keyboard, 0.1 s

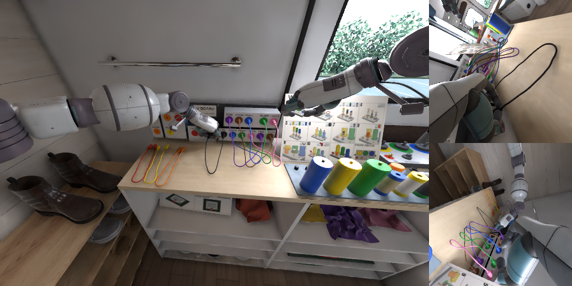R 279 199 445, 6 77 64, -100 1 8, 14, tips 24 34 133, 26 82 136, 9 54 93. L -28 402 619, 5 89 45, -99 0 11, 0, tips 21 -45 132, 28 -72 136, 9 -56 78. Base. Head 0 35. Camera 452, 0 58 81, 100 0 0

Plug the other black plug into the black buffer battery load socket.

L> w2 thumb 1 -2 -2 index 1 2 -2
